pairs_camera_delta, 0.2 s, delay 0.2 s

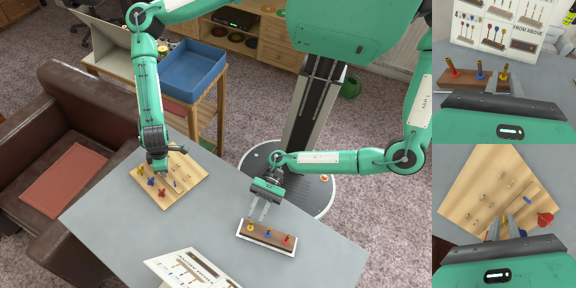R -194 102 1132, 0 60 80, 14 79 -60, 19. L 131 240 1005, -46 84 -30, -88 -38 28, 26. Base. Camera 1012, 0 -60 -80

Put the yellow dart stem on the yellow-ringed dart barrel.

R: position x=+1 y=+1 z=+1 rotation rx=-0.3 ry=-0.2 rz=+0.2 grip=-19 | L: position x=+0 y=+0 z=+0 | base forward=+0 left=+0 turn_left=+0.0
